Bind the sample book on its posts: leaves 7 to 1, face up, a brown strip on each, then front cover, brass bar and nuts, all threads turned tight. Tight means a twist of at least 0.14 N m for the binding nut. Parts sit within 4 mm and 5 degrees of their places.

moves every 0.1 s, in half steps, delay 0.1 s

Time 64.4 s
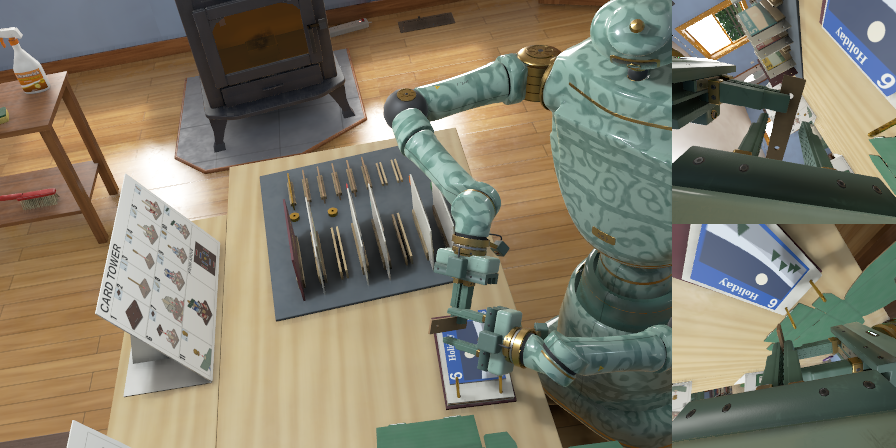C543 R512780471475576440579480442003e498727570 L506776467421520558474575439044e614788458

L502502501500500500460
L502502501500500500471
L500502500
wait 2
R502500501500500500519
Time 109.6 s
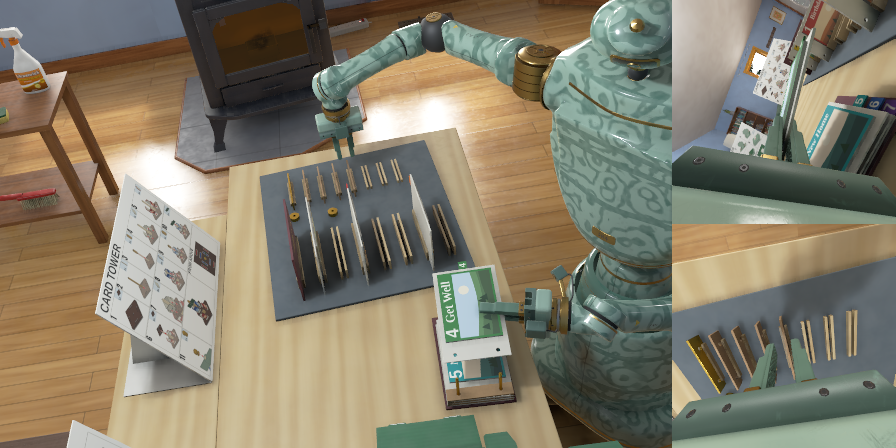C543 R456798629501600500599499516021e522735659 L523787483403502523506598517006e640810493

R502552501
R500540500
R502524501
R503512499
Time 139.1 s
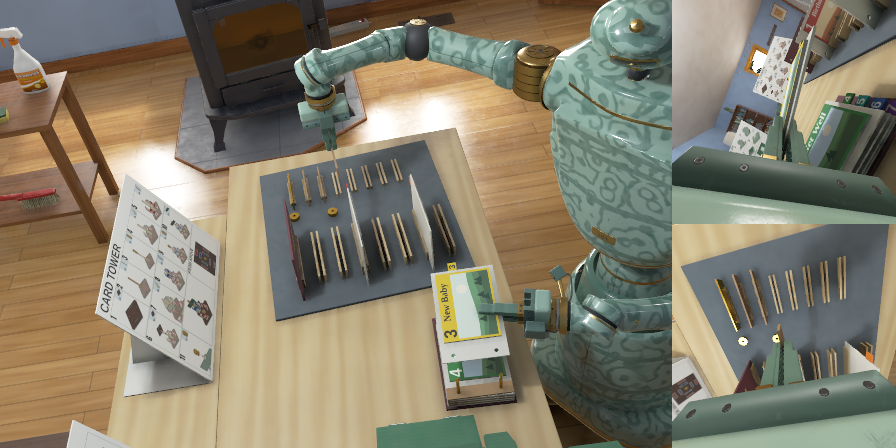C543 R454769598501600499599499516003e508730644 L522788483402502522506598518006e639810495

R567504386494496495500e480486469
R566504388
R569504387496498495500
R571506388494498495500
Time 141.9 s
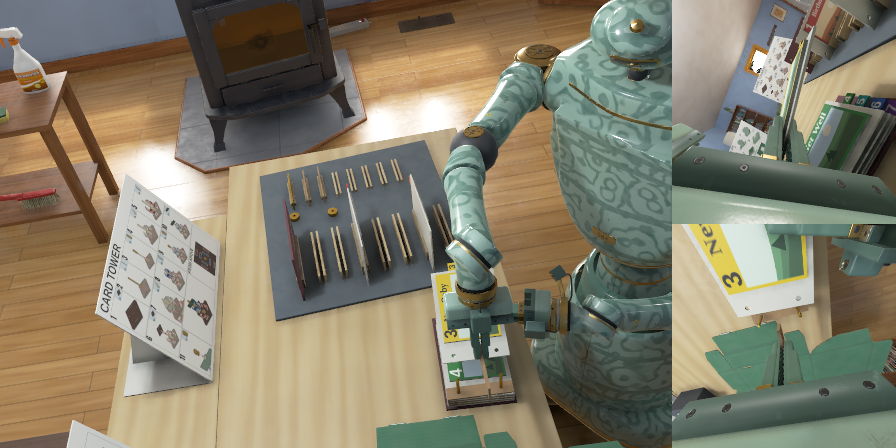C543 R520778449501598480600500502003e528728532 L522788483402502522506598518006e639810495

hold
hold
L501502494
L500504482500498500500
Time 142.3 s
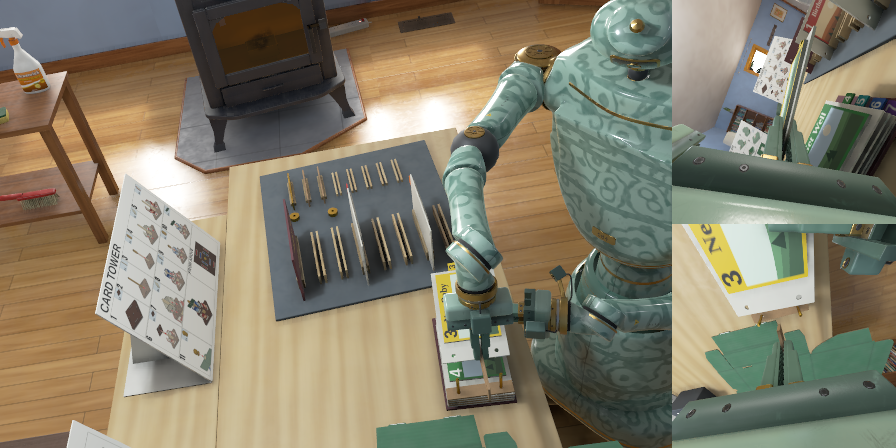C543 R520778449500598480600500502003e528728532 L522788483402502522506598518006e639810495

L500508469
L500508460500498500500
L501508462500496500500
L500508473
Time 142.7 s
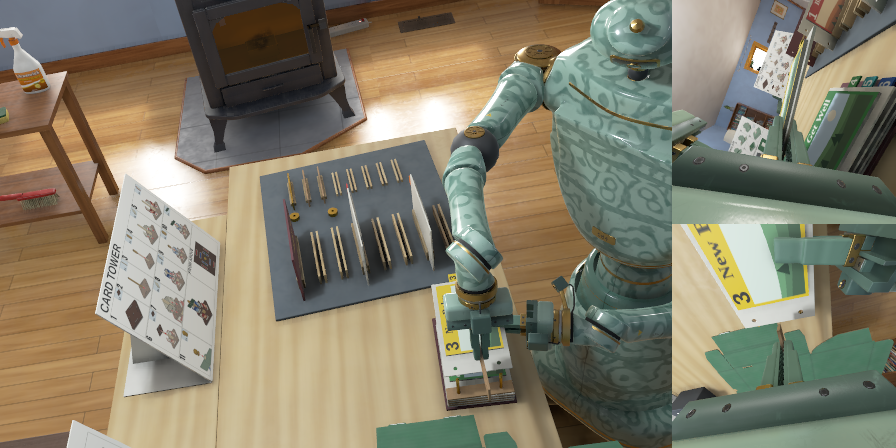C543 R520778449501598480600500502003e528728532 L522789475402503520506598518006e640810491

L500506487
L500508496
L500516500
L502522501
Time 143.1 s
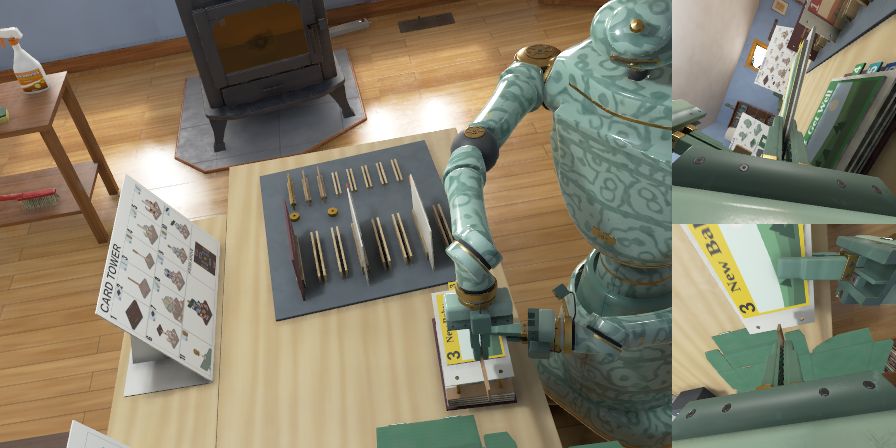C543 R520778449501598480600500502003e528728532 L522791472402502519506598518006e640809489

L502524501
L500528500
L501526498
L501522498
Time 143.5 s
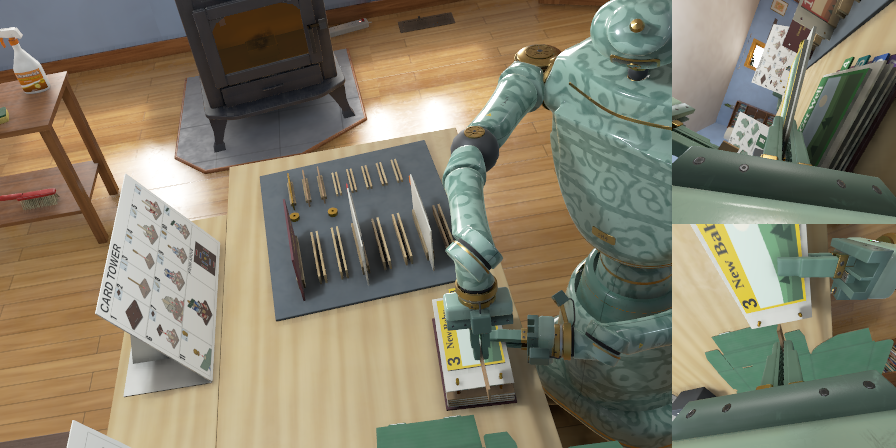C543 R520778449501598480600500502003e529728532 L522796473402502520506598518006e641810489

L501514498
L500508500
hold
hold
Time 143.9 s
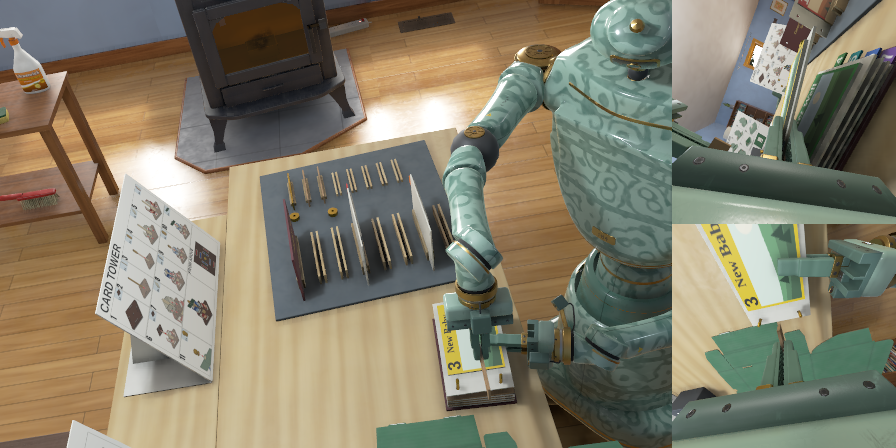C543 R520778449501598480600500502003e529728532 L522798472402503519506598518006e641810489

hold
L502500501499500502528
hold
hold
hold
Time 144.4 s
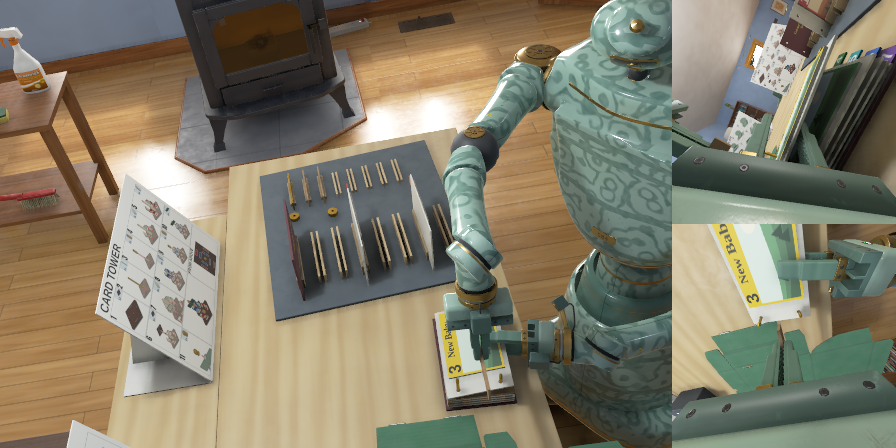C543 R520778449501598480600500502003e529728532 L522798472402502519506598518034e641810490

L504502500
L514502498
L530502495
L544506493e538502506
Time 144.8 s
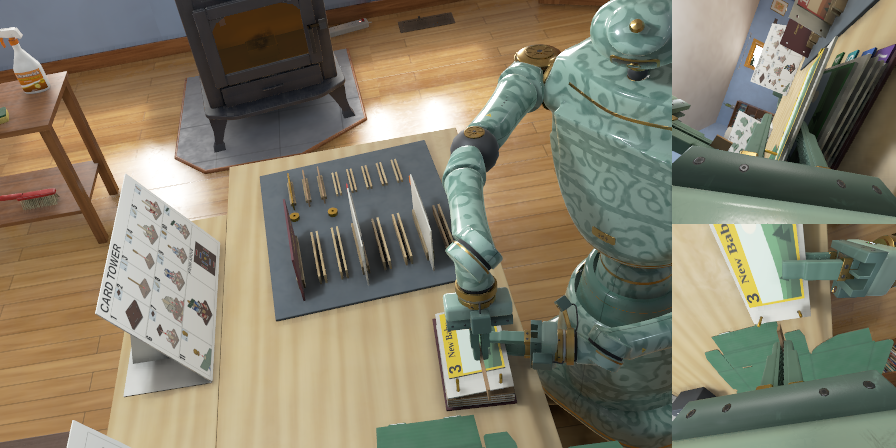C543 R520778449501598480600500502003e529728532 L524798472402502519506598518034e643810489

L552506491
L552502491500500500500
R499500502497504501500 L538484492
R498502508493510501500 L518456496496502500500
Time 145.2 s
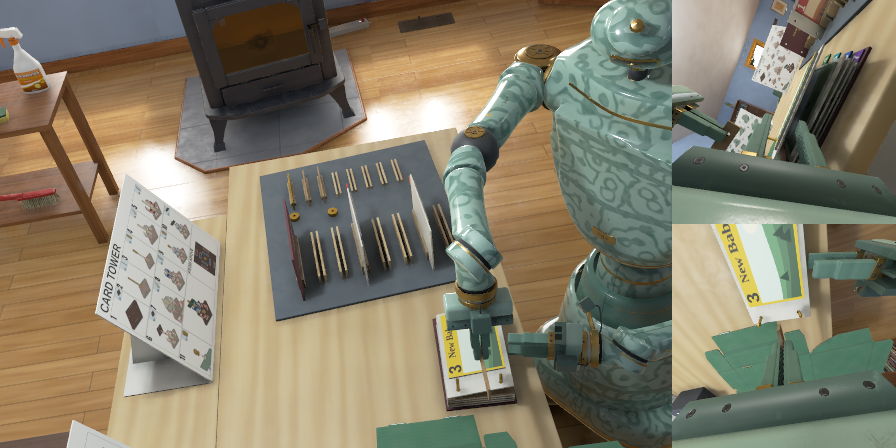C543 R520778449500598480600500502003e529728532 L535799470402502519506598518034e652810490

R493504519485518499500 L497444496487508504510
R489504530477528497500 L479452494474516507500
R486504540472536497500 L466462492464522509500
R487504543469540495500 L462468487460524509500e444478438
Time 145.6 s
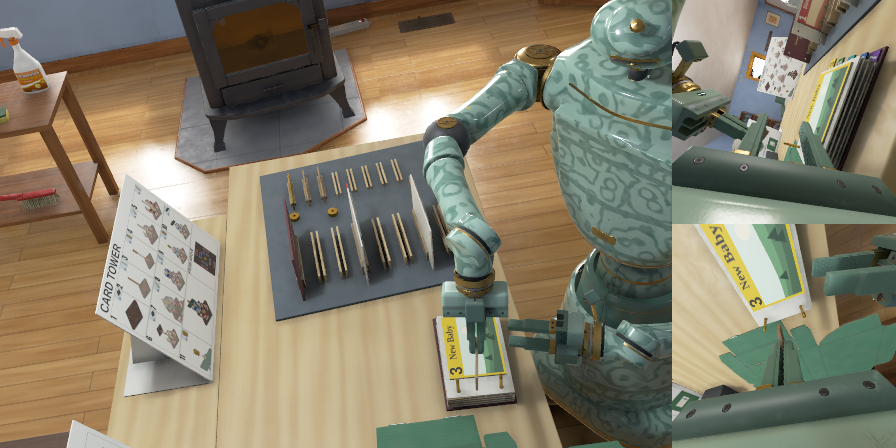C543 R518778454496594467599499484003e516728542 L533788468404502527503600503044e651808481

R487506543469540495500 L460472486457524509500
R486506545468540497500 L458472485454526510500
R487504543469540495500e465490565 L459474484454526510500
R491502540473536495500e474496552 L463476485456526511500
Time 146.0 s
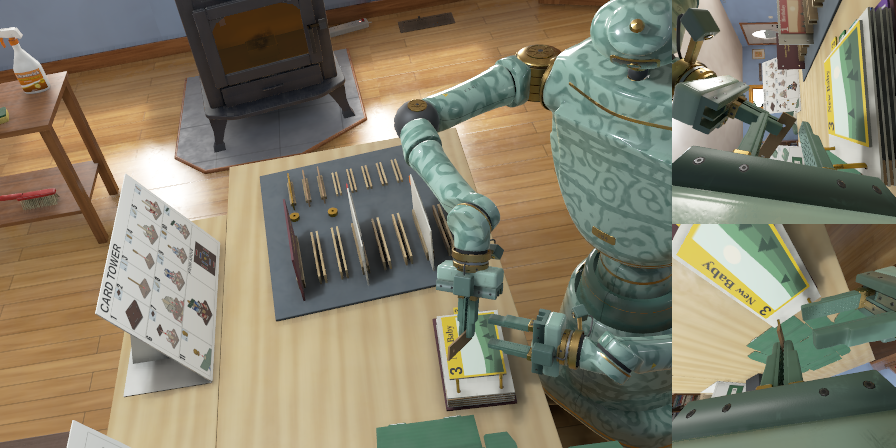C543 R515779464483583446587487453003e501726563 L522780464412508546491594467044e634799465

R492502534479530498500e482506536 L463476485457524509500
R494504521485520499500e489504526 L464478486460522509500
R495502511491510500500e495502513 L471480487467518508500
L481488493478512504500
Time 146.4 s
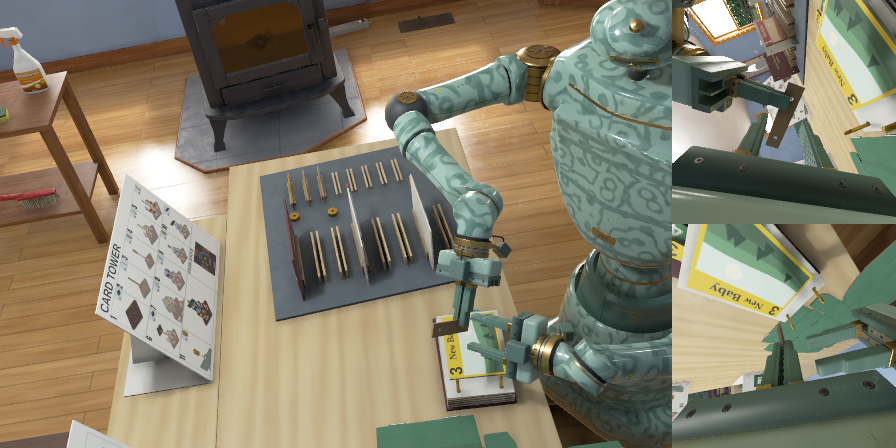C543 R513779469475576440579480442003e499727568 L515776462419516557478581445044e624792458

R501502503500502500500 L491496495488506501500
L496500498496502500500
hold
hold
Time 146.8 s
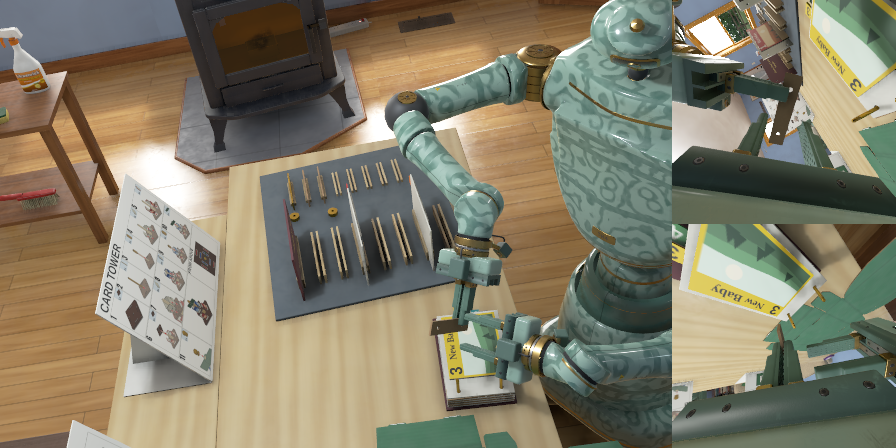C543 R513779470474576440578480441003e498727569 L513774461422520559474576440044e619787455

hold
L495504506499500502500
L486506513
L477508519497502501500
L470508523496502503500
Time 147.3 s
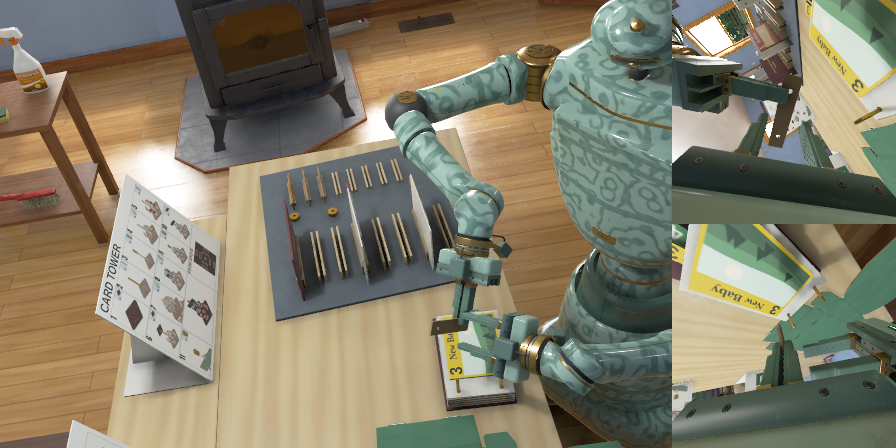C543 R513779470474576440578480441003e498727569 L511775463422520559474575440044e617787457

L477506519
L487504512
hold
L499502502
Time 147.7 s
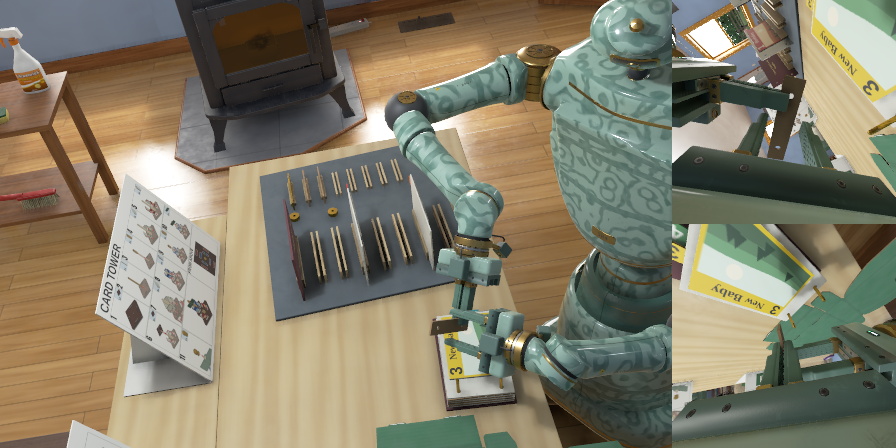C543 R513779470474576440578480441003e498727569 L507776466422520559472574439044e614787458

L500502500500500500460
L502502501500500500460
L502500501500500500460
L502502501500500500490
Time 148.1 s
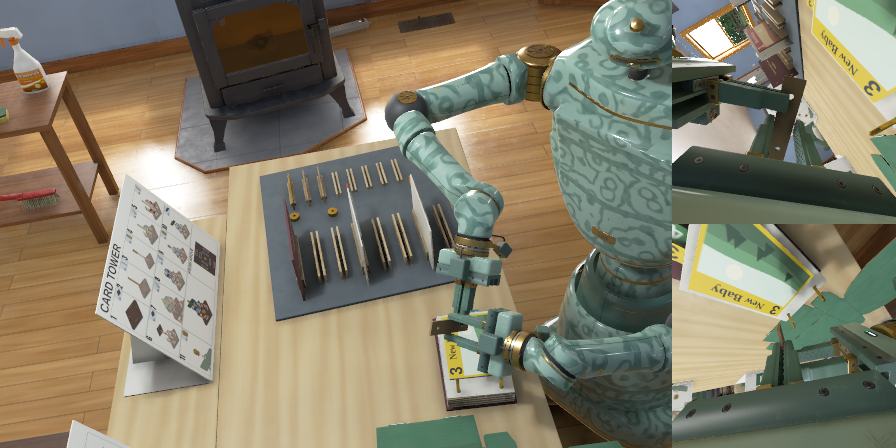C543 R513779470474576440578480441003e498727569 L506776466422520559472574439025e614787459

L502502501500500500490
L502502501500500500490
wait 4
R500500500500500500519
hold
hold
L500500500
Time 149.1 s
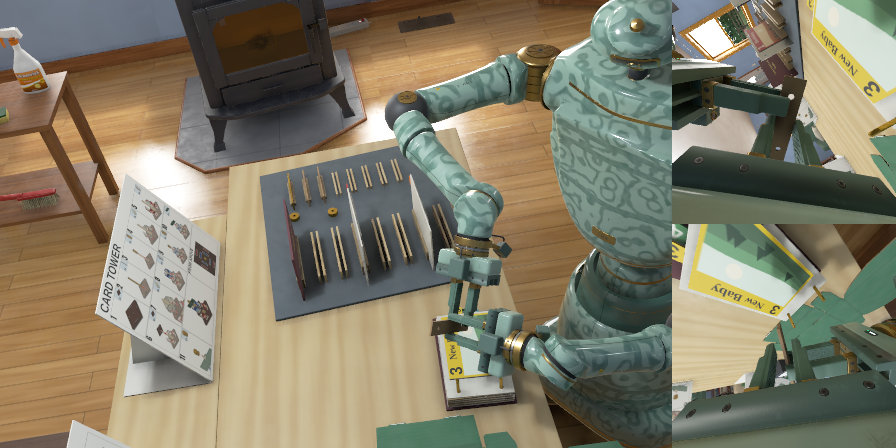C543 R513779470474576440578480441022e498727569 L507776466422520559472574439025e614787459

hold
hold
R504496506
R507482517
R509472531502498501500 L502502501498500499500
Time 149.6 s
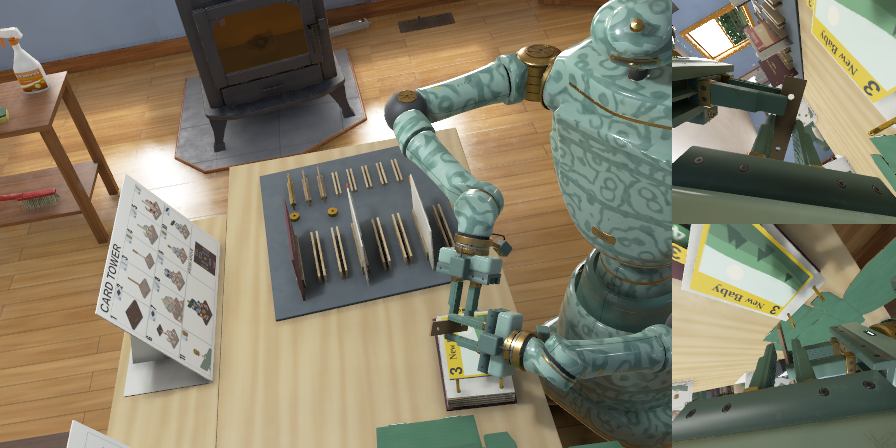C543 R513778471474576440578480441022e498727569 L506776466422520559472574439025e614787459

R509472545506494501500 L502502501497500496500
R500482565513486502500 L505502498493502492500
R491494588521474502500 L509506491486504484500
R485504605527468505500 L514510485480506474500
